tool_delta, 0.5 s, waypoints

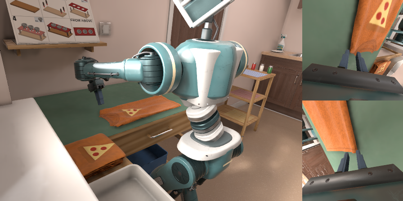R 81 461 1290, 31 87 -38, -56 49 66, 22. L -250 460 1004, 32 87 -38, 55 -50 -67, 22. Base. Camera 516, 3 39 92, 100 -7 0

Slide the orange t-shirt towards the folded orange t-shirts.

R500478462477500500500 L499522463522500500500 B500500500
